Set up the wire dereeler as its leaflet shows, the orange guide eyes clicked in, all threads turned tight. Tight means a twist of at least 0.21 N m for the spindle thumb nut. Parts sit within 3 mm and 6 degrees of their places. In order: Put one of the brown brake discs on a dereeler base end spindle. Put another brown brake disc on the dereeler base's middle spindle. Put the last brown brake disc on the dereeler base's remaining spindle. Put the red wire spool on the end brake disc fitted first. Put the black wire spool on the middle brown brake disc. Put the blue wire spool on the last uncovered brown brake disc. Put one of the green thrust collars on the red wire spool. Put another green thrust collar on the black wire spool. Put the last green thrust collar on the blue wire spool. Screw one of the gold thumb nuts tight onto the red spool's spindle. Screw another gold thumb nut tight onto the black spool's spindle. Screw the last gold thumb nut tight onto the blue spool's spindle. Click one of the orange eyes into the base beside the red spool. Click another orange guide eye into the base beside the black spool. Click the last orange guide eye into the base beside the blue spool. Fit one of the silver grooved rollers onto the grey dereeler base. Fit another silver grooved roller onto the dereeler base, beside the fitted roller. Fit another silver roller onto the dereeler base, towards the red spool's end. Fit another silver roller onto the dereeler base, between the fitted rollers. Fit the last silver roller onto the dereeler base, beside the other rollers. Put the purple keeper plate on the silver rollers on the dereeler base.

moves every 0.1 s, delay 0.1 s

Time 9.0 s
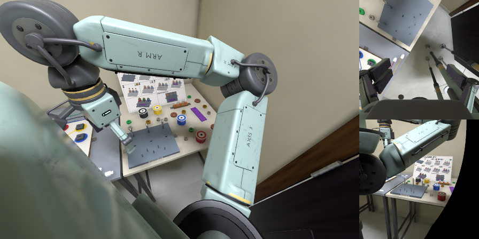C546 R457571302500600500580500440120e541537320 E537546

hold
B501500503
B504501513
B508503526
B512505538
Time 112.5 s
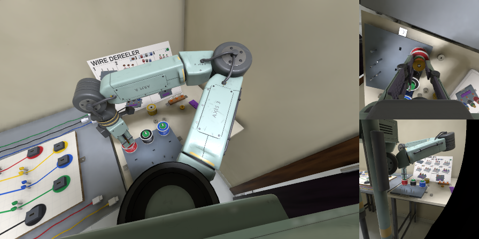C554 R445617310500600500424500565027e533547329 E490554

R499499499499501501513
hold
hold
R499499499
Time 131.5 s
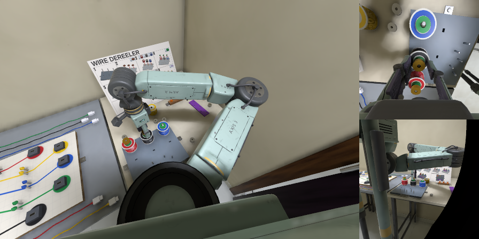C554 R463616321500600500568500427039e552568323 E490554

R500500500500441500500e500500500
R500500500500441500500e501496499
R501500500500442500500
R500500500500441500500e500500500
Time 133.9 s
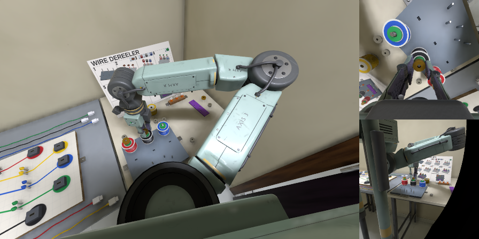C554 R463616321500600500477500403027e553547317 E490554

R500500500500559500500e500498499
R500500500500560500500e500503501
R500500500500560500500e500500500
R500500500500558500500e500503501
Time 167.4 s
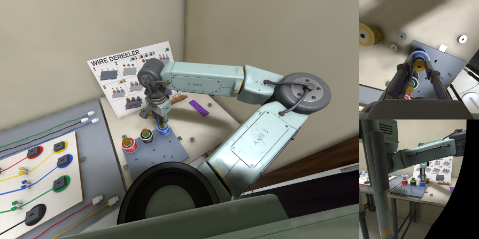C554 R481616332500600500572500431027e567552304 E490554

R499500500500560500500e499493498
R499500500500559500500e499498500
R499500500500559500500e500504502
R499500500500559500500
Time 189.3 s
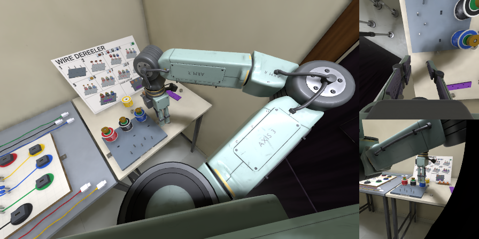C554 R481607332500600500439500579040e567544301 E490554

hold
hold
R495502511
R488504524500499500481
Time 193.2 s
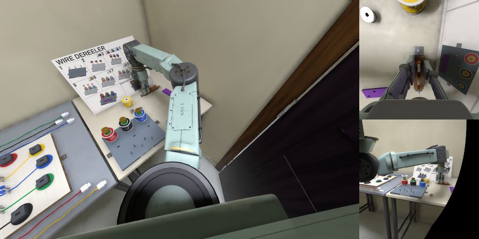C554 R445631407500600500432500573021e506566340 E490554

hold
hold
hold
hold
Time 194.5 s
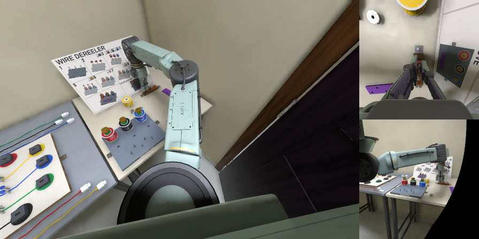C554 R445625407500600500432500573007e506563340 E490554

R495449470
R493459456
R491471446
R490480442
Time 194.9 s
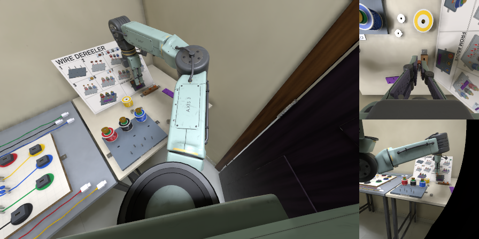C554 R443605394500600501432499573007e512551336 E490554

R489489439e520488491
R489495438e517491492
R489500437e513494494
R489504436e509506500
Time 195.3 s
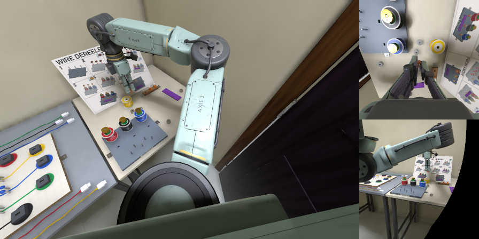C554 R439599368500600501432499573007e521544332 E490554

R490509437e505510502
R489513438e500505502
R489517438
R489522440
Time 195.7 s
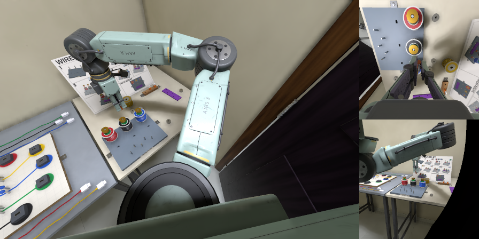C554 R434602341500600501432499573007e524545332 E490554

R490530442
R491535450
R493540463e486515509
R496541478
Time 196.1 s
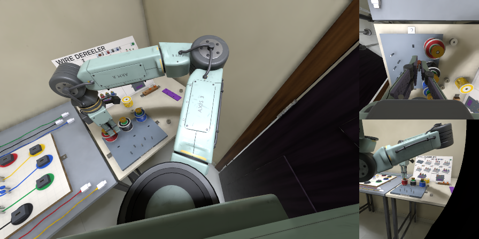C554 R430614317500600501432500573007e518545333 E490554

R499533490
R499520497
R500508500
hold
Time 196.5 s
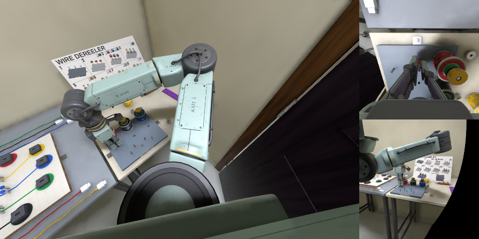C554 R429627311500600500432500573007e515551336 E490554

R500500500
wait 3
R500501500
R500503500
R499505500
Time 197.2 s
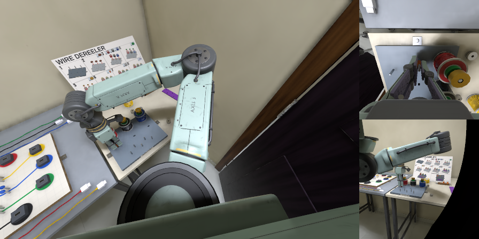C554 R429628311500600500432500573007e515551336 E490554

R499505500
R500505500
R500506500
R500507500
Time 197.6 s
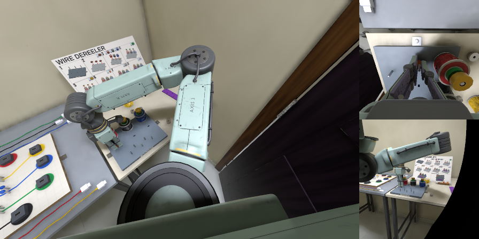C554 R429630312500600500432500573007e514552336 E490554

R500505500
R500506500
R500508500
R500510500
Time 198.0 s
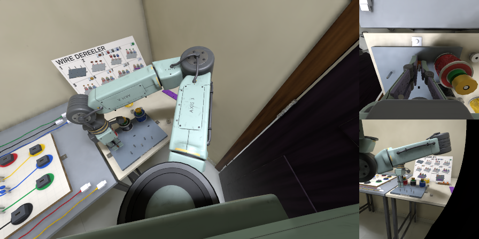C554 R429631312500600500432500573007e514553337 E490554

R499511500
R499501501
hold
hold
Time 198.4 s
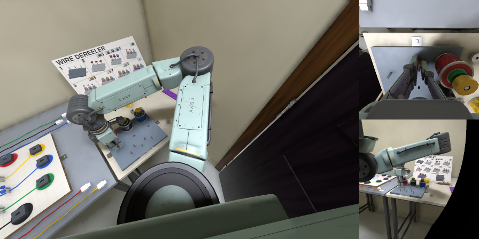C554 R429631312500600500432500573007e514553337 E490554

R499501500
hold
hold
R499499500
R499498500
R499497500
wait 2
R500500500
hold
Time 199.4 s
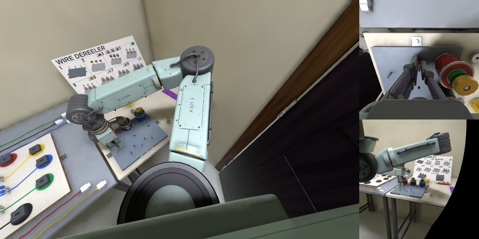C554 R429631311500600500432500573007e514553336 E490554

hold
hold
R500500500500500500511
hold
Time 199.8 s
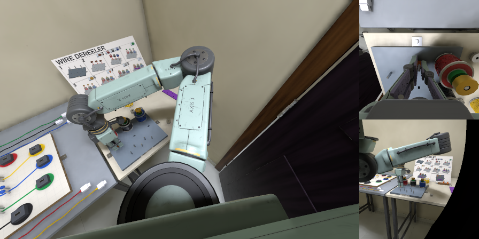C554 R429631311500600500432500573007e514553336 E490554

hold
hold
R500495500
R500481500
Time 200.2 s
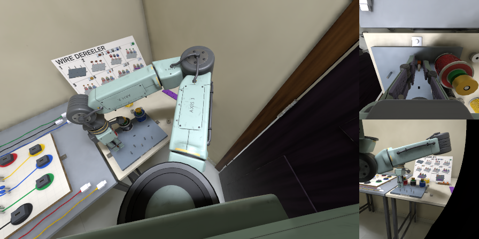C554 R429631311500600500432500573018e514553336 E490554

R500467501
R500457503
R502455512500500500503
R506463528e515492493
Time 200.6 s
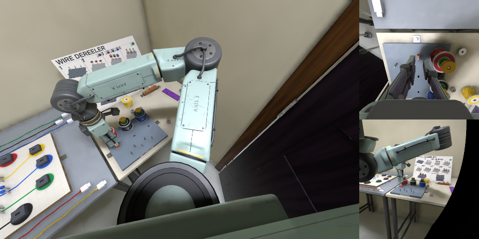C554 R429616313500600500432500573018e516547334 E490554

R510475545e518502496
R513486557
R514496560
R515501563
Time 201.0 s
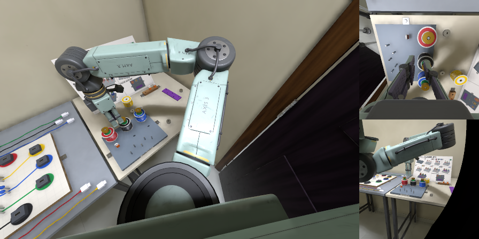C554 R434606332500600500432500573021e523545332 E490554

R514504562
R514507561
R514509562
R514511562e493515507
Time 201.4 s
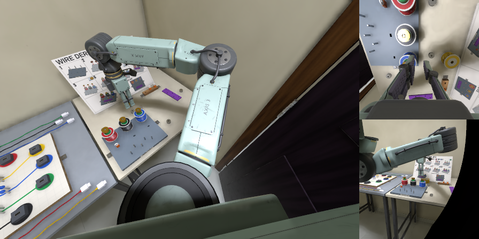C554 R440608359500600499432500573021e526549333 E490554

R514512562
R514514562
R514515562
R513516560
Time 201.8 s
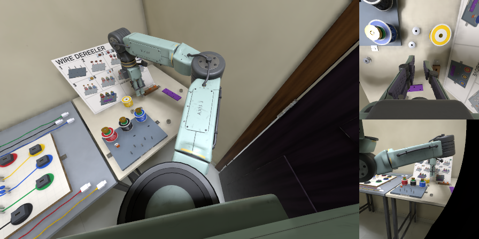C554 R446613385500600499432501573021e522556336 E490554

R513517558
R511516551
R508515540
R505512525
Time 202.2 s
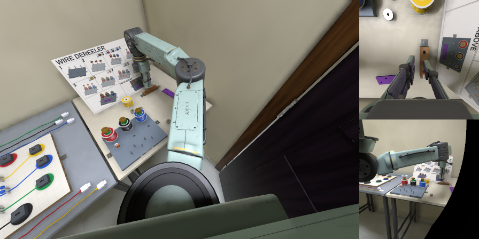C554 R451619409499600499432501573021e510562339 E490554

R502510511
R500505505
hold
R500500500
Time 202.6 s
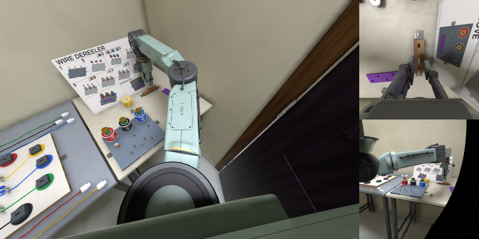C554 R452623413500600500432500573021e504565340 E490554

hold
hold
hold
R500507500
R500515500
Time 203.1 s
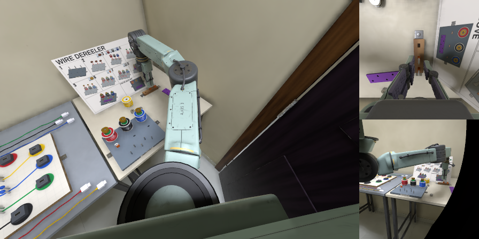C554 R452623413500600500432500573021e505565340 E490554

R500519500
R500517500
R501512499
R500507500
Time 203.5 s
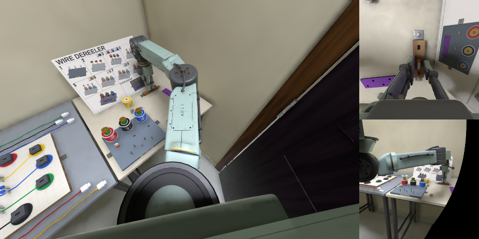C554 R452629413500600500432500573021e505568340 E490554

R500504500
hold
hold
R500500500500500500479
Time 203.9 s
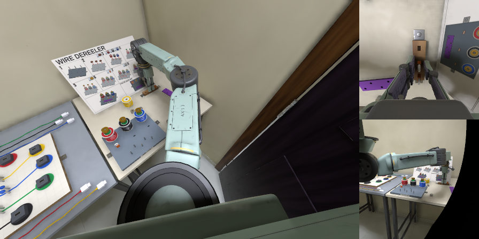C554 R452631413500600500432500573021e506569340 E490554

hold
hold
hold
hold
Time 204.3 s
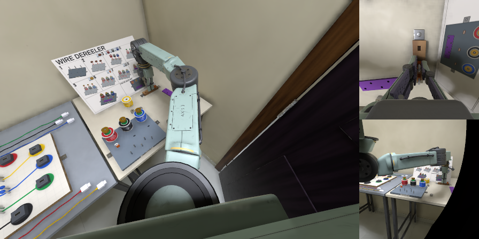C554 R452631413500600500432500573008e506569340 E490554

hold
hold
hold
hold
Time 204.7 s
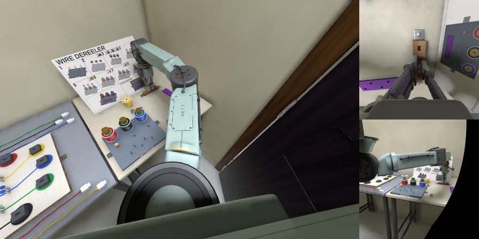C554 R452631413500600500432500573007e506569340 E490554

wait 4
R500500499
hold
hold
R500486500
R500471498
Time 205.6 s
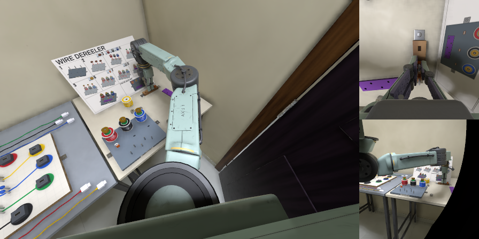C554 R452631413500600500432500573007e506569340 E490554

R499458489
R498453477
R497459461
R496468448
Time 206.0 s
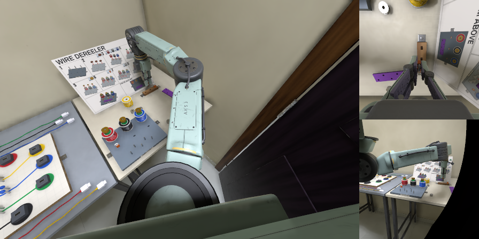C554 R451616408500600501432499573007e510560339 E490554

R495478439
R495484436e531487488
R495490434
R494495434
